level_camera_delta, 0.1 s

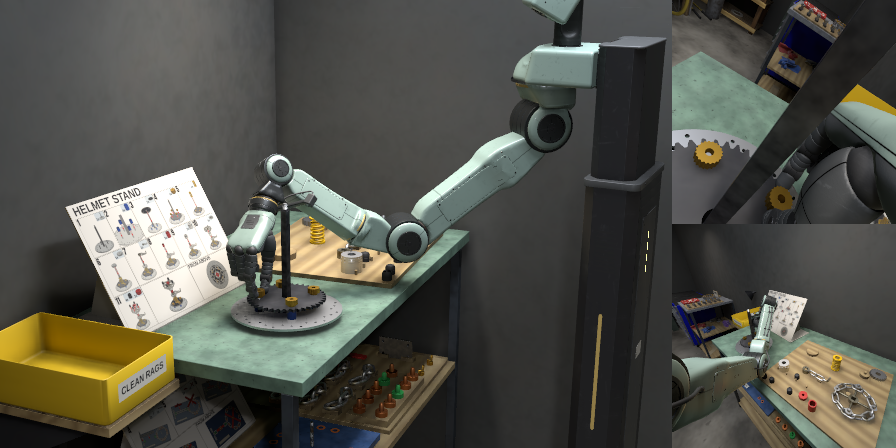R -166 696 1958, 6 100 -8, -47 -4 -88, 10, tips 19 36 149, 21 77 150, 9 53 76, -13 51 68. Camera 763, 0 27 96, 100 0 0

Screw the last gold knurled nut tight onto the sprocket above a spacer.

R499500500500474500499t500500500i500500500m500500500r500499500
